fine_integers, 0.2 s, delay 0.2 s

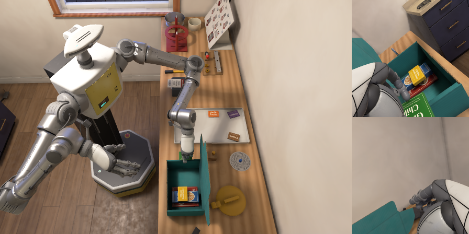R 493 -271 1332, 44 65 -62, 87 -47 14, 104, tips 9 -10 133, 25 112 135, 7 113 135, -11 113 131. L 610 -25 999, 4 -2 -100, -53 85 -4, 27, tips 15 -20 122, 17 -77 124, 7 -48 68, -11 -46 60. Base. Camera 841 -523 2194, -28 48 -83, 87 50 0
49269,-27129,133214,-21491,-13866,-11464,10370,876,-994,13308,2490,11223,13493,653,11267,13535,-1139,11306,13135,61041,-2544,99894,-8506,29936,-487,2681,1461,-1972,12230,1693,-7719,12377,667,-4827,6810,-1116,-4640,6008,0,0,0

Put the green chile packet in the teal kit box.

49254,-27144,133224,-21473,-13881,-11482,10370,877,-993,13308,2491,11221,13493,655,11266,13535,-1140,11305,13136,65338,-11930,100287,-8616,30342,-373,1150,1457,-2810,12100,1797,-6868,12122,666,-4778,6877,-1138,-4561,6083,-2,-3,1
